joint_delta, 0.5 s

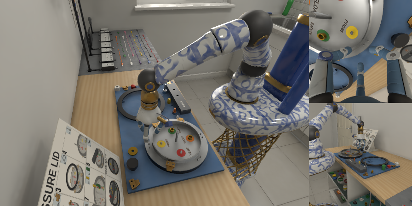R joints -39 47 -39 88 33 57 -15, 568 125 92, 0 0 -100, 100 10 0, 49, tips 0 -33 146, 29 16 146, -28 16 146. Torso joints 524. Base. Camera 671 573 639, -20 -74 -64, -97 24 3

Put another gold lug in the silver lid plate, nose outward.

R512646550189488620599499t500500500i501501500m501500500
